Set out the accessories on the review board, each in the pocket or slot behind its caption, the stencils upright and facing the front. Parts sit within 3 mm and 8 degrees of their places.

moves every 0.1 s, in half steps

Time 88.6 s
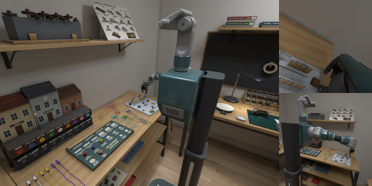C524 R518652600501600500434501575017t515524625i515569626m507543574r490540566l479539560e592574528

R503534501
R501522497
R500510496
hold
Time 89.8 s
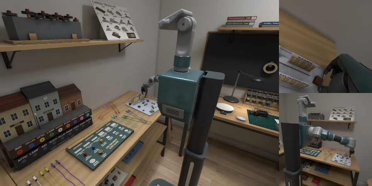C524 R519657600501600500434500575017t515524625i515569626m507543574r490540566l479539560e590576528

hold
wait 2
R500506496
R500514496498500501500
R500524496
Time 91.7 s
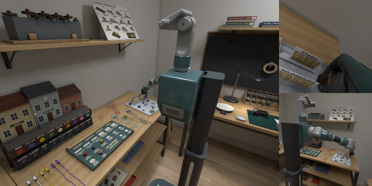C524 R519664600501600499434501575009t515529625i516561626m507543574r490540565l479539559e587580528

Rt501511497i501490497m500500497r500500497
Ri501491498m500500497r500500497l501501497
hold
Rt501510498m500500497r500500497l500500498
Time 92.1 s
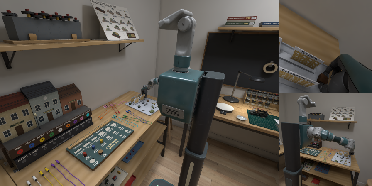C524 R519664600501600499434501575008t515530624i516561626m507544570r491540562l479540556e587580528

R500496496m500500497r500500497l500500498
R500490496
R500482496i501490497m500500497r500501498l500501498
R501472497
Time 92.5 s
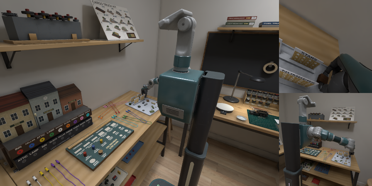C524 R518662600501600499434501575008t515530625i516561626m507544567r491540559l479540553e588579528

R501466497
R500470496m500501498r499501499l500501499
R500482494500498500500
R500490496
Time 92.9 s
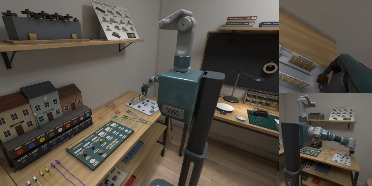C524 R519657600501600500434501575008t515530625i515561626m507545564r490541558l479541552e590577528

Rr500501499
hold
hold
R500488496
R500474494
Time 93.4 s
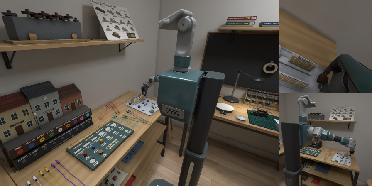C524 R519656600501600499433501575009t515530625i515561626m507545564r490542557l478541552e590576528

R498450488
R492430477
R483420455500498500500
R474424429
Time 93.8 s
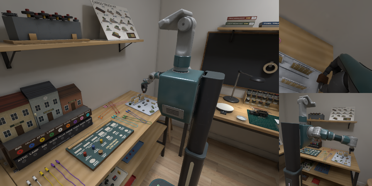C524 R517644597500600500433500574009t515530625i515561626m507545564r490542557l478541552e595571528

R465444404500496500500
R458466392500494500500
R455488384
R456500386500494500500
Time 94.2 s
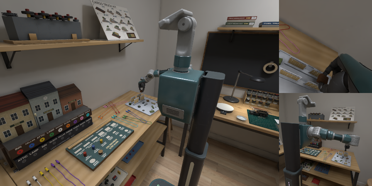C524 R509636577500600501431500572008t515530625i515561626m507545564r490542557l478541552e600567527

R455508384e494502502
R455510384498494501500
R455510384498494501500
R458512386499494498500
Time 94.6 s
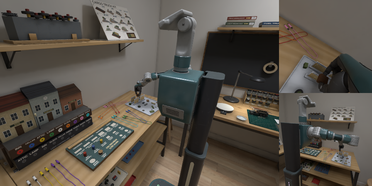C524 R499638555500600501428499570008t515530625i515561626m507545564r490542557l478541552e598568527

R457512384499496498500
R455510384500496500500
R455510384500494500500
R458510386500494500500
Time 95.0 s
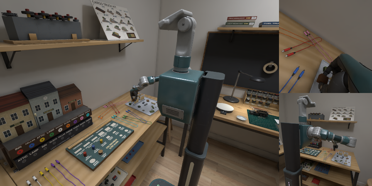C524 R490640532500600501426500567008t515530625i515561626m507545564r490542557l478541552e590575528

R458510386499494498500e439536501
R458510386499494498500e431538498
R454510387500494500500e425542494
R456512386e420548487
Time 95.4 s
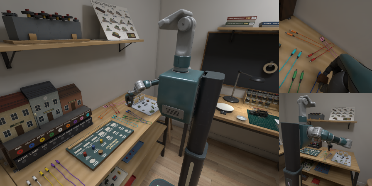C524 R481642510500600500424500565008t515530625i515561626m507545564r490542557l478541552e576583528

R456510386500496500500
R457510384500494500500t502510497r500501500
R457510384500494500500
R458510386500494500500e408542459
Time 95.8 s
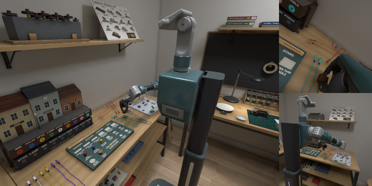C524 R472644487500600500422500562008t516530624i515561626m507545564r490543557l478541552e559594522

R456510386500494500500e406538454
R456510386e408536447
R456510386500496500500e411536437
R456510386500494500500e415532431
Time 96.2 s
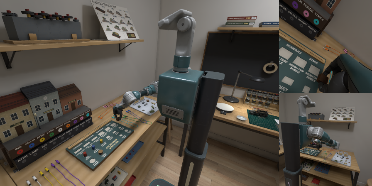C524 R463646464500600500420500560008t516530624i515561626m507545564r490543557l478541552e540601512

R458512387500494500500e420528427
R460510391500496500500e425524425
R463510401500496500500e435518428
R468512414500496500500e449514436
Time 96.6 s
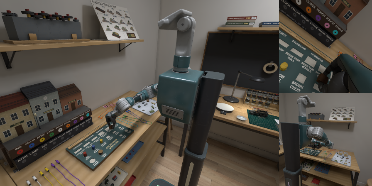C524 R454649443501600500418501557008t516530624i515561626m507545564r490543557l478541552e524606497

R477520438e467512452
R486528462
R496528482
R500520494
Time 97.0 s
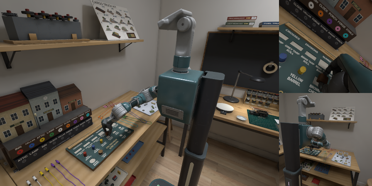C524 R451653434501600500417501556008t516530624i515561626m507545564r490543557l478541552e520609490

R501510497
hold
R501500497500498500500
hold
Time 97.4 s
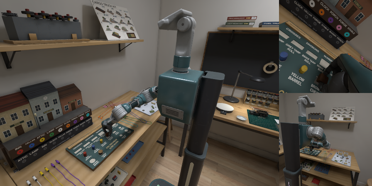C524 R451655434501600500417501556008t516530624i515561626m507545564r490543557l478541552e520609489

hold
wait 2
R500500500
R500502500
hold
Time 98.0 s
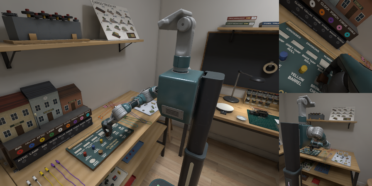C524 R451655434501600500417501555008t516530624i515561626m507545564r490543557l478541552e520609490

Rt500510498
hold
hold
R502504499
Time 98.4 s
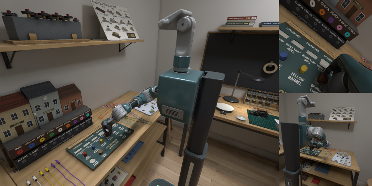C524 R451655434501600500417501555008t515530625i515561626m507545564r490543557l478541552e520609490

R502508499
R502510499
R502510499
R501510497
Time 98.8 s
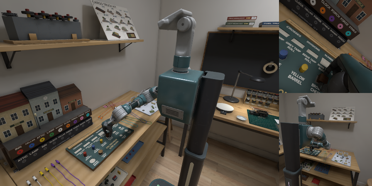C524 R451657435501600500417501555008t515530625i515561626m507545564r490543557l478541552e521610490

R501508497
R501506497
R499504498
R499504498
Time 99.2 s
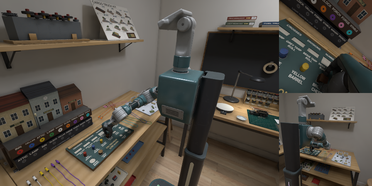C524 R451659435501600500417501555008t515530625i515561626m507545564r490543557l478541552e521611489

R501502497
hold
hold
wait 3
R499492498
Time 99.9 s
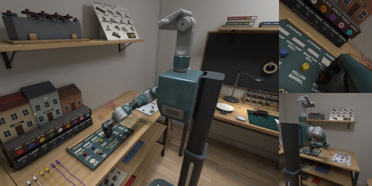C524 R451659434501600500417501555008t515530625i515561626m507545564r490543557l478541552e521611489

R499484498
R499480498499500503500
R501484497496500501500
hold
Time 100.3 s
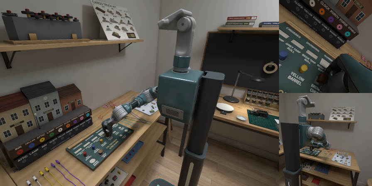C524 R451656435500600499417501555008t515530625i515561626m507545564r490543557l478541552e521610490

R502496499498500501500
hold
R501500497
hold
hold
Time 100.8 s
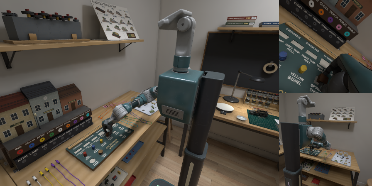C524 R451655435500600498417501555008t515530625i515561626m507545564r490543557l478541552e522610490

hold
R501504497
R501506497
R501510497
R502510499
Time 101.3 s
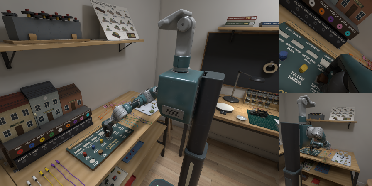C524 R451656434500600498417501555008t515530625i515561626m507545564r490543557l478541552e522611490

R502510499
R500508500e496496501
R499506498
R499504498
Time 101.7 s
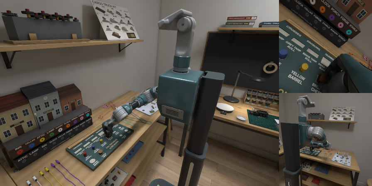C524 R451658435500600498417501555008t515530625i515561626m507545564r490543557l478541552e522610490

hold
R501502497t500508498i501493498
Rt500503499i500497499
Rt500499500i500501500
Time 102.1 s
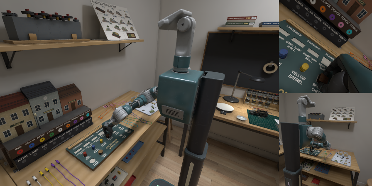C524 R451659435500600498417501555009t515530625i515561626m507545564r490543557l478541552e522611490

Rt500498500i500501500
Rt500498500i500502500
Rt500498500i499503500
Rt500496500i499507500m500500502r500499501l500500501
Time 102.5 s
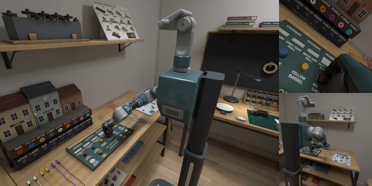C524 R451659435500600498417501555012t515527625i515563626m507545564r490543557l478541552e522611490

Rt500497500m500498504r500498503
Rt500500499i500506499m500498505r500498504l500498505
Rt500501500m500500503r500499507
Rt500502500i500501499m500498504l500500503
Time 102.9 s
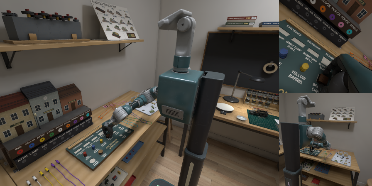C524 R451659435500600498417501555016t515525624i515570625m507543568r490541561l478539556e522611490

Ri500498500m499500506r500500504l500500503
hold
Rm500501502r500500501l501499503
Rm500501501l501500501
hold
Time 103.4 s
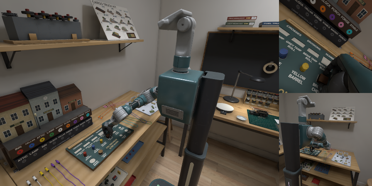C524 R451659435500600498417501555014t515526625i515568625m506543573r490541566l479539559e522611490

R501494497
R503486501
R508478516502500499500t500502500
R520478537504500499500t501506499i501495499m500500499r500500499l500500499
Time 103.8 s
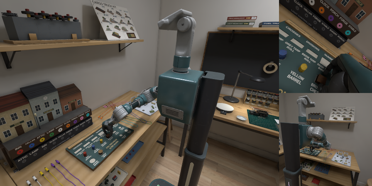C524 R451657436500600498417501555014t515527625i515568625m506543574r490541566l479539559e522610492

R532484563504500499500t500501500i500499500m500500501r500500501l500500501
R545490586506500498500t500503499i500498500m500501500r500499500l500499500e554478570
R549494599505500496500t500505498i500495499m500500498r500500498l500500499e564472576
R551496603505498496500t499500500i500501500m500501500r499500500l500499500e571466576
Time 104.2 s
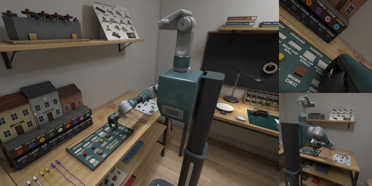C524 R459654452501600501417500555009t515531624i515565625m506544573r490540565l479539559e532606504

R551496603505498496500t500497501i500500501m500500501r500500501l500500501
R550496601508498497500l500500501
R550496601507500495500
R550496601507500495500t500499500e581456553
